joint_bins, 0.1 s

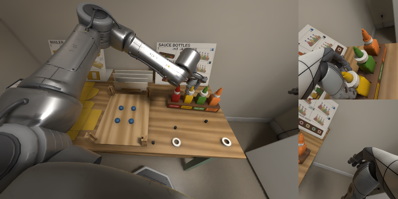R joints 53 105 -43 107 -87 59 -155, 539 -437 248, 0 0 -100, 100 0 0, 104, tips 9 -10 133, 25 112 135, 6 113 135, -11 113 131. L joints 100 40 -98 116 55 -54 85, 607 -60 133, -2 0 -100, -87 49 1, 44, tips 14 -21 134, 25 -81 136, 7 -81 136, -11 -43 72. Torso joints 694. Base. Camera 130 26 531, 62 22 -75, 33 -94 0

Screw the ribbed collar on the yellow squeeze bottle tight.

128 128 128 128 127 128 129 255 128 128 128 128 128 128 128 128 128 128 128 128 131 118 128 125 136 102 165 110 128 128 128 128 128 128 128 128 128 128 128 128 129 128 128 128
